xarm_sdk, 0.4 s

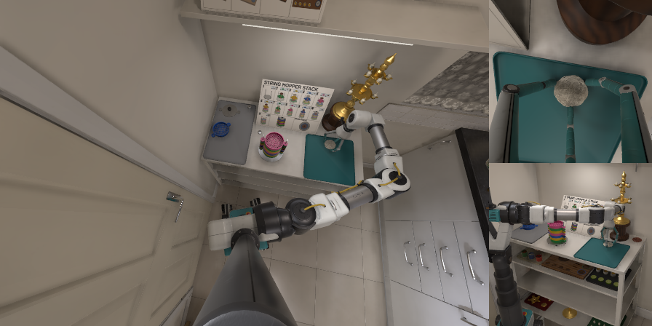R 429 -664 19, 0 0 -100, -64 -77 0, 69, tips 0 -40 199, 36 21 199, -35 20 199. Base. Camera 49 -22 1014, 33 -5 -94, -17 -99 -1
arm.set_servo_cartesian([429.5, -663.6, 19.3, -179.9, 0.0, -40.0])
arm.set_gripper_position(335)
arm.move_thumb(0.0, -40.1, 199.4)
arm.move_index(36.1, 20.9, 199.2)
arm.move_middle(-35.5, 20.2, 199.1)
base.move(0.0, 0.0, 0.0)

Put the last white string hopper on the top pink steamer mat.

arm.set_servo_cartesian([432.4, -616.5, 87.7, -179.8, 0.0, -41.3])
arm.set_gripper_position(262)
arm.move_thumb(0.0, -34.4, 198.7)
arm.move_index(27.0, 15.4, 197.6)
arm.move_middle(-27.3, 15.8, 197.6)
base.move(0.1, -0.1, 0.0)
